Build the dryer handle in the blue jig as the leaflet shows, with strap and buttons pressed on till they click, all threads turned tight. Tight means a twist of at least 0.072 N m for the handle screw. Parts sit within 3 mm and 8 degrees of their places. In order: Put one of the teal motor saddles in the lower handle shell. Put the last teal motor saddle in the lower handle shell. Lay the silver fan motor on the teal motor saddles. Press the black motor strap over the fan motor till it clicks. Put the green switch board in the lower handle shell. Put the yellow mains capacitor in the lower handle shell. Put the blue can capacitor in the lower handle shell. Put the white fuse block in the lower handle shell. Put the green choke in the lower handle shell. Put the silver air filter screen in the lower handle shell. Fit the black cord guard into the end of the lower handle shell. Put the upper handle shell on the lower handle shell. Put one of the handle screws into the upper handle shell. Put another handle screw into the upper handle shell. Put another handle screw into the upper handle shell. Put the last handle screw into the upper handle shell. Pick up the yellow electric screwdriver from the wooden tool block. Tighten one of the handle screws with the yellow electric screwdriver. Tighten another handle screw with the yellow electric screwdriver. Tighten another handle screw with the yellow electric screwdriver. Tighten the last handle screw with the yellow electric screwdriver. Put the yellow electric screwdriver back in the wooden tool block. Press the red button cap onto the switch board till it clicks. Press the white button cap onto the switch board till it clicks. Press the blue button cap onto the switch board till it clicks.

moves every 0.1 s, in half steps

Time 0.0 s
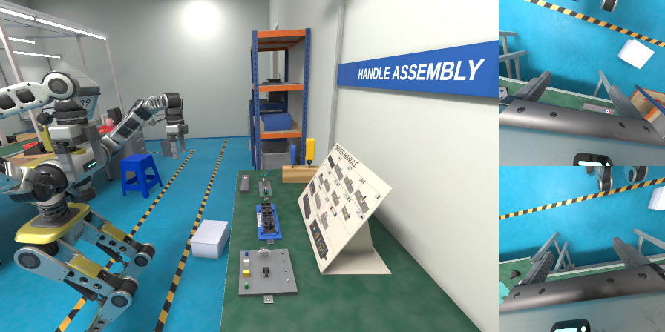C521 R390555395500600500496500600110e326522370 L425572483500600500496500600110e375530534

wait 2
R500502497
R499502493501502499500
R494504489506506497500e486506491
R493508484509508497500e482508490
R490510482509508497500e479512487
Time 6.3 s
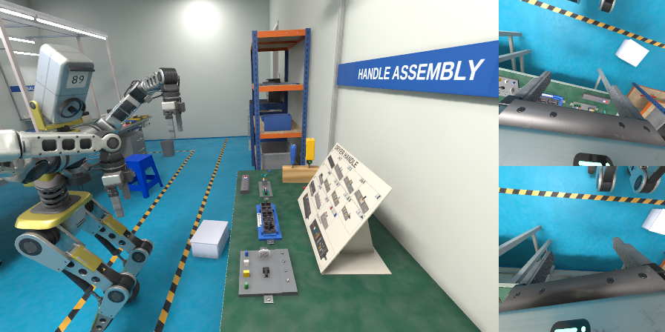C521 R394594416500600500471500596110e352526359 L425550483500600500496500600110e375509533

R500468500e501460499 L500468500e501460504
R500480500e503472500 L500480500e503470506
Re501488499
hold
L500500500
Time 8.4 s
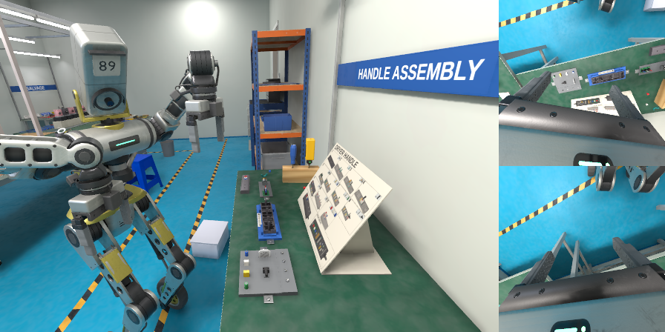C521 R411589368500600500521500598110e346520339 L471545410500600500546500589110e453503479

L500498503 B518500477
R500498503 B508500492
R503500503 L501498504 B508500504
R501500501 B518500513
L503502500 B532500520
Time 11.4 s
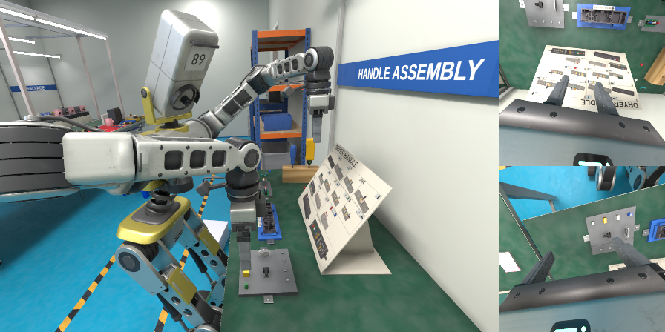C521 R495589355500600500499500600110e439520312 L550546423504600502515497599048e511502481

L552504595504478490500e497492562
L553504599504478490500e495498564
L553506599504478490500e497504559
L553504599504476490500e497504554
L553504599504476490500e495506549
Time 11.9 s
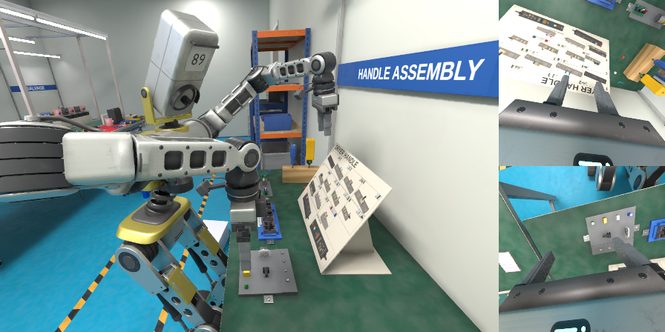C521 R495589355500600500499500600110e439520312 L564547449512599508493493600048e510502497

L553504599506478489500e497508545
L553504599506478489500e498510541
L553502599504478490500
L553504599504478490500
L552506601507478490500
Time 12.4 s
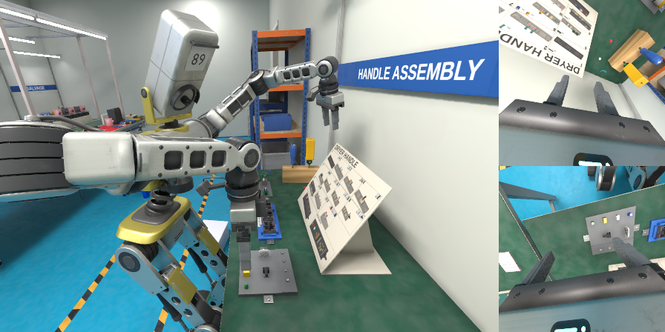C521 R495589355500600500499500600110e439520312 L579548476519597515472491596048e510505508

L552508601507478490500e508526528
L552516598504478490500e513538530
L550528594504480490500
L546542589503482492500
L543554584504484493500e515544524
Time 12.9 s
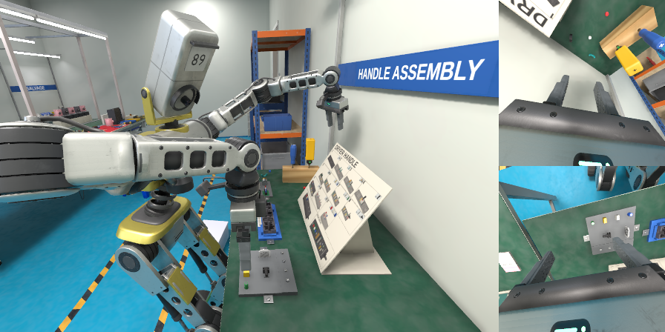C521 R495589355500600500499500600110e439520312 L592556501523595522454490588048e513514516

L539570574503486494500
L534582565503490494500
L527590552
L521598541501498499500
L518602535
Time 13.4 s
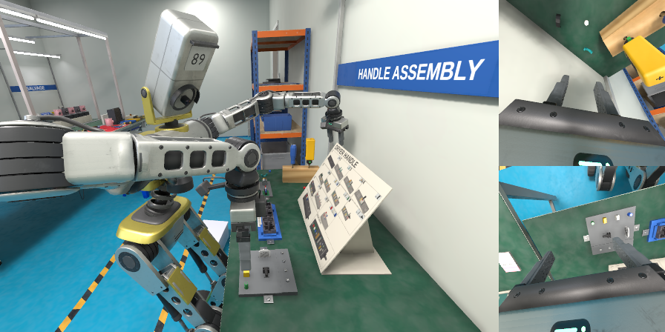C521 R495589355500600500499500600110e439520312 L600579516524594526448490585048e516527521

L515604533
L514604528
L513602527
L511590526
L508576523
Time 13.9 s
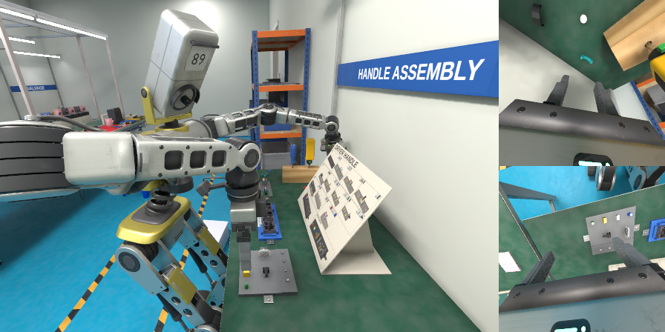C521 R495589355500600500499500600110e439520312 L603606524524594526448490585048e519541521

L506562517
L504554513
L503550514
L503550514
L503548514
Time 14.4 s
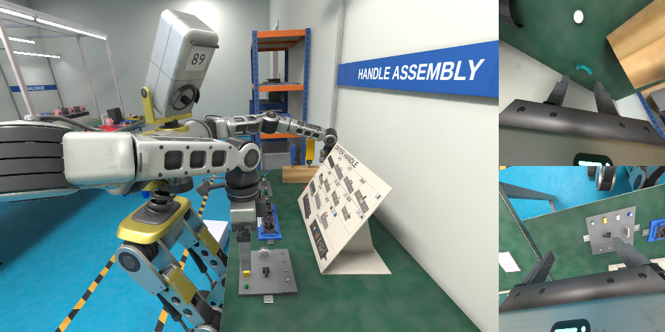C521 R495589355500600500499500600110e439520312 L604620528524594526448490585048e521550519

L501542510
L501524507
hold
hold
hold
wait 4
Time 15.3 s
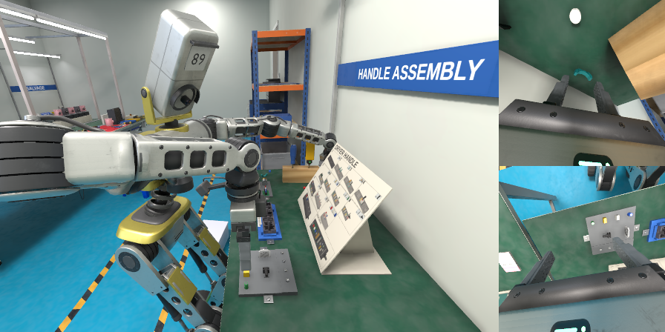C521 R495589355500600500499500600110e439520312 L604625529524594526448490585048e522553518

L499512501
L499524504
L500526503
L500518500
L500508500
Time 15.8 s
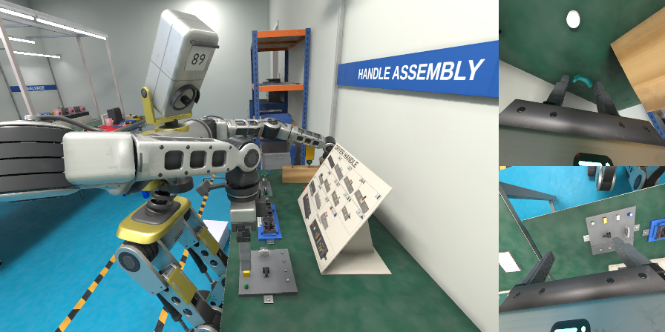C521 R495589355500600500499500600110e439520312 L604629530524594526448490585048e522556517

hold
hold
L500500500499500499484
hold
hold
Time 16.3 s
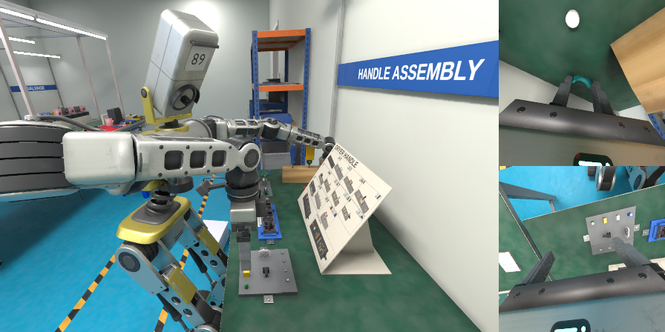C521 R495589355500600500499500600110e439520312 L604629530525594525448491585036e522556517

hold
hold
L500500500501500501495
hold
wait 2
L499484496
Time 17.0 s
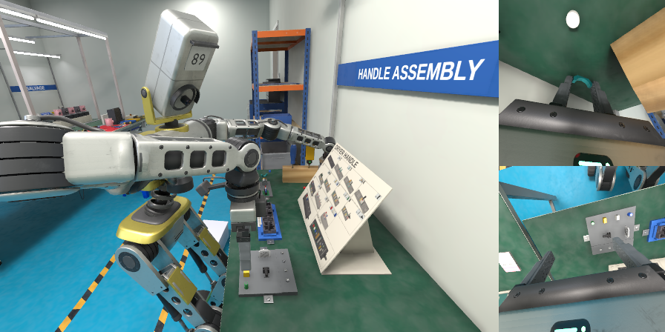C521 R495589355500600500499500600110e439520312 L604629530524594526448490585036e522557517

L499466490e496470513
L496458479e496460513
L490462465
L483466449
L473472439500502500500
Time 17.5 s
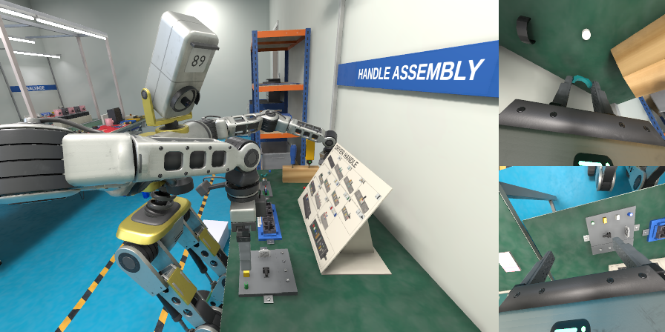C521 R495589355500600500499500600110e438521312 L601619520525593526448490585036e521548520

L454478439500506500500
L434486447500512500500
L415494457499516501500e456486566
L404498463499520501500e450496569
L400500464500524500500e449496562
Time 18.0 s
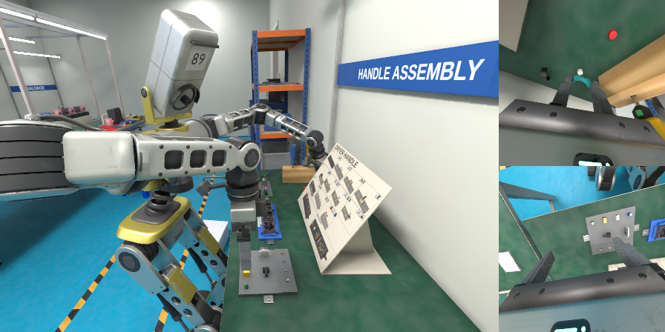C521 R495589355500600500499500600110e439520312 L581616508529593522460490591036e511542534

L400504461500526500500e452496551
L401506460499528501500
L403508458500530503500
L403508456500536503500e462522535
L406510453499538501500
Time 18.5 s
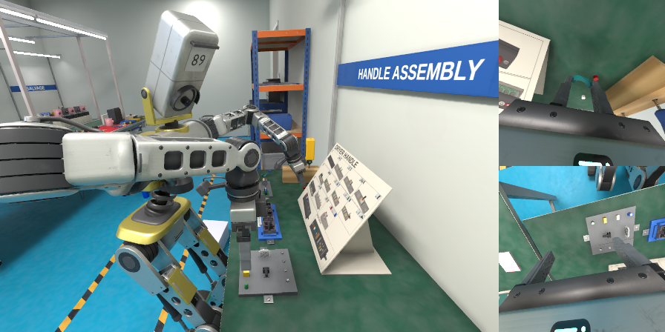C521 R495589355500600500499500600110e438520312 L554618497533593513488490599036e499544546

L407512451500540500500
L408514450500542500500
L420518456499538501500
L435526466499530501500
L459536479500520500500
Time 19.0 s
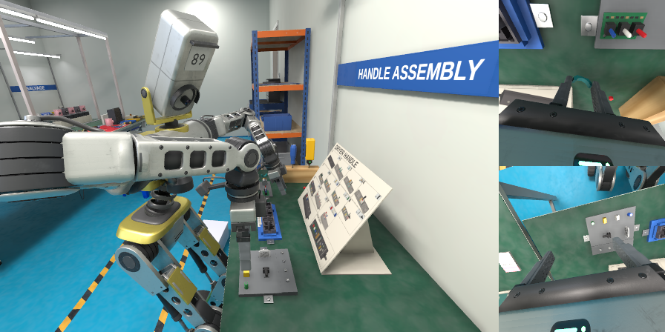C521 R495589355500600500499500600110e439520312 L534623486536593501521491597036e494547550

L480538489500510500500
L494524494
L500508500
hold
L500500500
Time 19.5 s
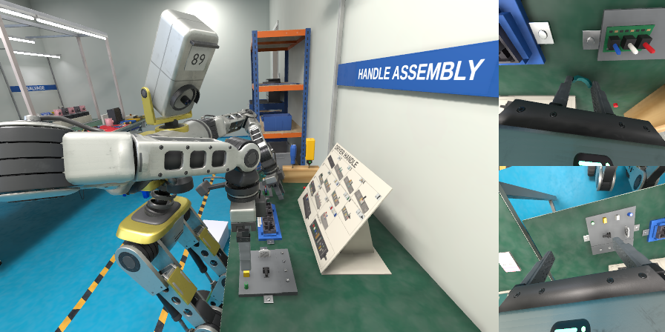C521 R495589355500600500499500600110e439520312 L532627485536593500523491597036e495549549

hold
hold
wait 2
L500504500
L500510500
L500512500
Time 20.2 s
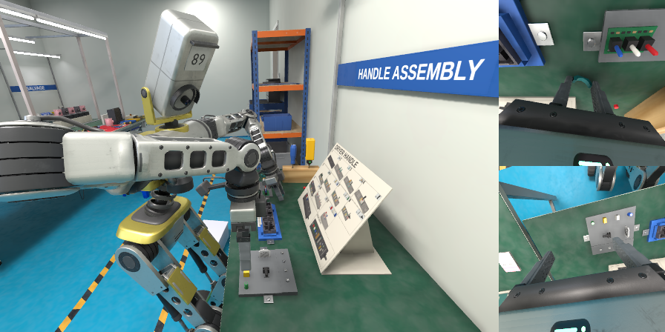C521 R495589355500600500499500600110e439520312 L532629485536593500523491597036e496549549

L500510500
L500506500
L501504501
hold
hold
L500500500
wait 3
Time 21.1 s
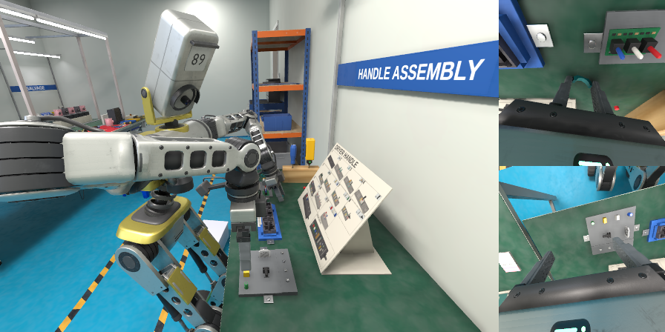C521 R495589355500600500499500600110e439520312 L532629485536593500523491597036e496550549

R494502523500500500460e511500503 L500500500500500500510
R488504548500500500460e527502504
R484518569500500500460e545506509
R484534575500502500460e558502516 L500498500
R487552564501502501474e559502517 L500480500
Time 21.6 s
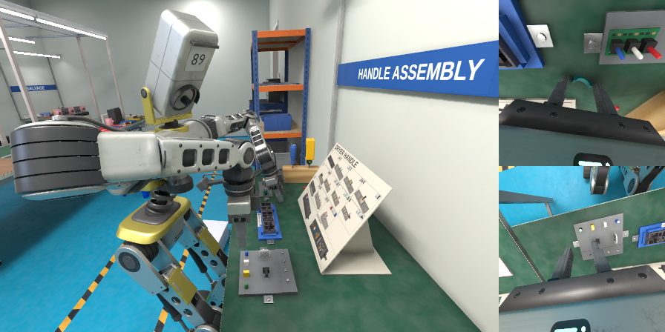C521 R492593368500600499499501600030e448521314 L532629485536593500523491597046e496550549

R491564542e554518512 L501460501499498501500
R494576523501500499500e544538504 L500450503496484507500
R499580510e534548497 L500454506493470513500
R500578503e528554497 L501470507489456517500
R500574500e524554499 L503490509487448521500
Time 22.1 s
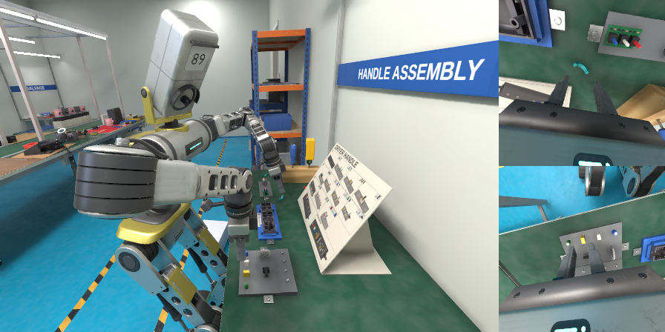C521 R491613374500600500500500600023e459530316 L532619486528596502503497600046e494547550

R500560500e516542496 L501502507487444521500
R500542500e511534500 L501504507487444521476
R499522499e503520497 L499504507486444523500
L500504506486444523500
L503506506484444521500
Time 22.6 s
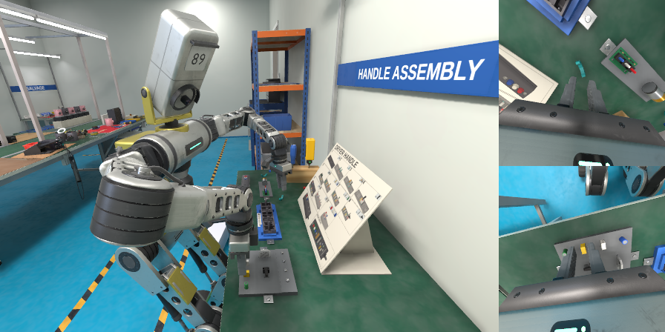C521 R491623374500600500500500600023e462538315 L533619488507600498452505588022e495546550

R500500500 L503508506484444521500
L503510506487444521500
L503514503487448521500
L501520501489460517500
L501522501493472510500
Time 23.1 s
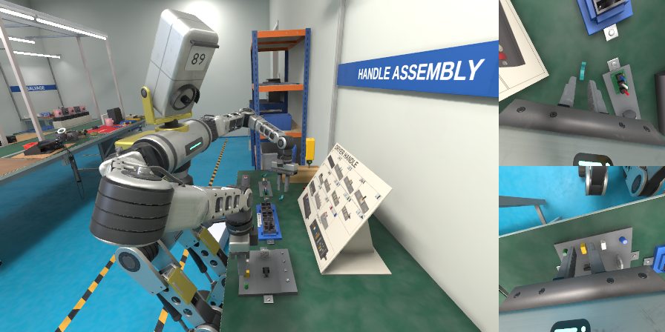C521 R491623374500600500500500600023e462538315 L533623489492599485417501555022e494548550

L501514501496484504500
hold
hold
L500500500
hold
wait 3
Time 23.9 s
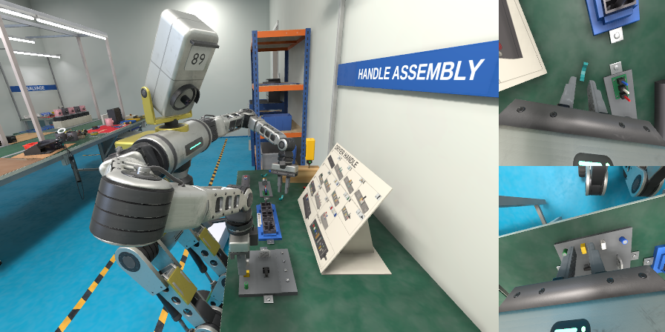C521 R491623374500600500500500600023e462538315 L533625489491598483413501549022e494548550

L499512499
L497522497
L499522499501500501500
L500514500
hold
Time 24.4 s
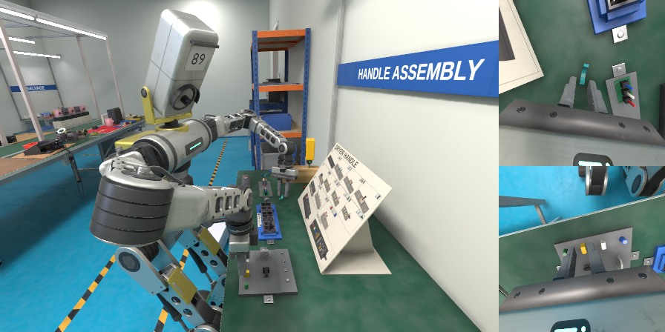C521 R491623374500600500500500600023e462538315 L533629489491598484413500549022e495549549

hold
L500500500500500500478
hold
hold
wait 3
L500476500
